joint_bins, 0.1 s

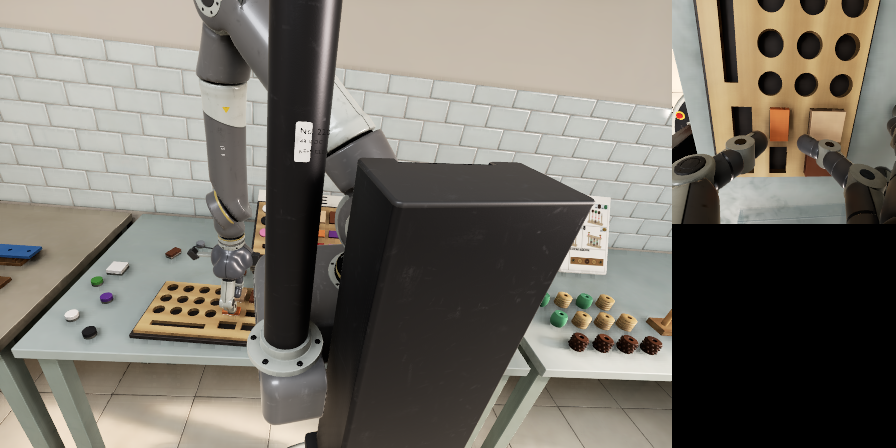R joints -46 42 -8 132 35 6 17, 365 226 66, 5 -1 -100, 97 -25 5, 32, tips 0 -30 175, 30 112 166, 0 25 177, -30 112 166. Torso joints 880. Base. Camera -347 206 689, 84 -27 -48, -24 -96 11

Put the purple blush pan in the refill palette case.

142 124 129 134 126 125 124 55 128 128 128 128 130 127 128 128 128 128 130 127 128 128 128 128
